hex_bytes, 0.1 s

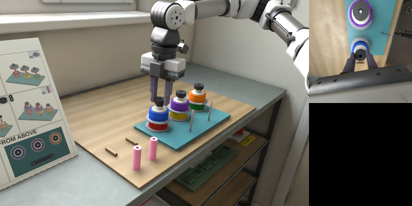R 37 293 677, 0 100 0, 88 0 -48, 30. Base. Camera 404, 3 41 91, 100 -7 0

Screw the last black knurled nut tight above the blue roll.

8027FC8027FF8016FE968800800800
